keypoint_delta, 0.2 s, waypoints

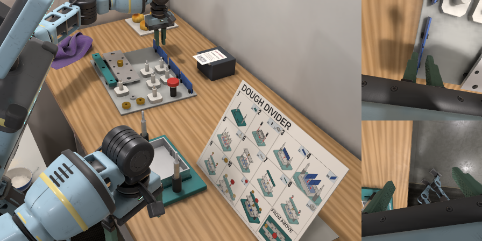R -97 731 593, 0 100 0, -65 0 -76, 110. L -93 889 1684, 0 100 0, -91 0 -41, 16. Base. Camera 1789, -1 61 79, 100 1 0

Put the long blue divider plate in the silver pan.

R500500500 L500507501 B500500500
